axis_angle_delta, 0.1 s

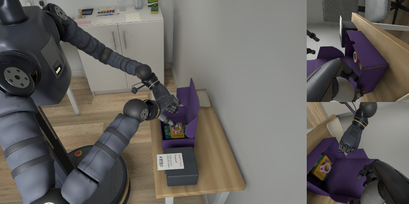R 537 -161 183, 67 -6 -74, 18 98 9, 33, tips 15 13 124, 15 80 125, 6 44 74, -10 40 66, -21 39 60. L 559 9 58, 71 -1 -71, 1 100 0, 1, tips 15 -34 124, 16 -56 126, 6 -45 63, -10 -43 56, -22 -42 51. Base. Camera 432 -678 755, 3 73 -68, 100 -8 -4

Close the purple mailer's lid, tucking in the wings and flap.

right position: -0.2 1.5 2.6; rotation: 0.13 0.39 -0.91 13.0; gripper: 3.4; thumb: 0.1 0.0 0.0; index: 0.0 0.0 0.0; middle: 0.0 0.0 0.0; ring: 0.0 0.0 0.0; little: 0.0 0.0 0.0
left position: -0.5 0.2 1.3; rotation: 0.11 0.03 -0.99 0.2; gripper: 1.4; thumb: 0.0 1.1 0.0; index: -0.1 -1.3 0.0; middle: 0.0 0.1 0.3; ring: 0.0 0.2 0.4; little: 0.0 0.0 0.2
base: 0.0 0.0 0.0
